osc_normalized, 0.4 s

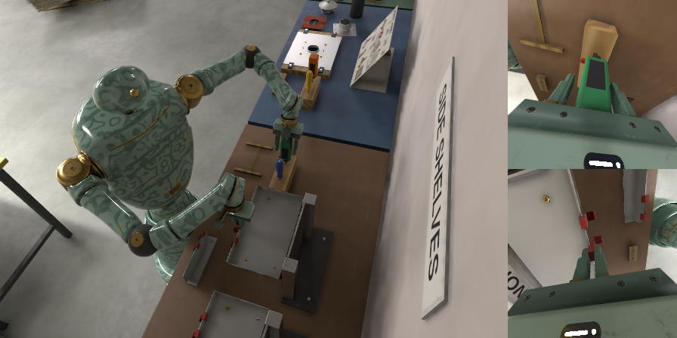R 503 2 246, 1 1 -100, -94 -35 -1, 9. L 402 399 171, 9 -29 -95, 94 34 -1, 64. Base. Camera 953 -345 1273, -43 43 -80, 77 63 -7

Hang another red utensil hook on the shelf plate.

[0.021, 0.008, -0.088, 0.000, 0.000, 0.000, 1.00, 0.001, 0.008, 0.019, 0.000, 0.000, 0.000, -0.16, 0.000, 0.000, 0.000]
